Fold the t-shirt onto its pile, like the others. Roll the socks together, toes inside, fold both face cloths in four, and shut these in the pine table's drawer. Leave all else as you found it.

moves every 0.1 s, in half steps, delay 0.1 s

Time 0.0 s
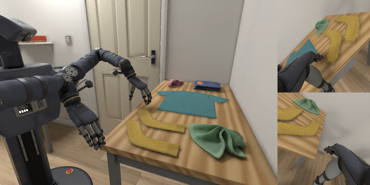C519 R451581367500600500582500443096t515488623i521606624m504606625r487607622l472604602e396527307 L495580453500600500418500557096t515512623i521394624m504394625r487393622l472396602e425520528

hold
E511493
E536475
E568452
E593435
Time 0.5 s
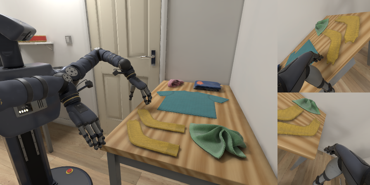C519 R451581367500600500582500443096t515488623i521606624m504606625r487607622l472604602e396527307 L495580453500600500418500557096t515512623i521394624m504394625r487393622l472396602e425520528

E599430
E584441
E552463
hold
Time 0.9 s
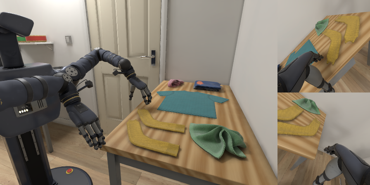C519 R451581367500600500582500443096t515488623i521606624m504606625r487607622l472604602e396527307 L495580453500600500418500557096t515512623i521394624m504394625r487393622l472396602e425520528

hold
hold
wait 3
E498500
E484501
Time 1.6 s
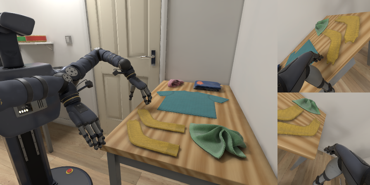C519 R451581367500600500582500443096t515488623i521606624m504606625r487607622l472604602e396527307 L495580453500600500418500557096t515512623i521394624m504394625r487393622l472396602e425520528

E458503
E426505
E396507
E371508
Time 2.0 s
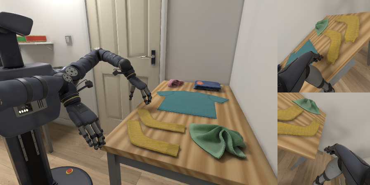C519 R451581367500600500582500443096t515488623i521606624m504606625r487607622l472604602e396527307 L495580453500600500418500557096t515512623i521394624m504394625r487393622l472396602e425520528

E354509
E346509
E348509
E360509
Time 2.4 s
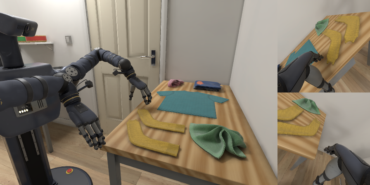C519 R451581367500600500582500443096t515488623i521606624m504606625r487607622l472604602e396527307 L495580453500600500418500557096t515512623i521394624m504394625r487393622l472396602e425520528

E382508
E411506
E445503
hold
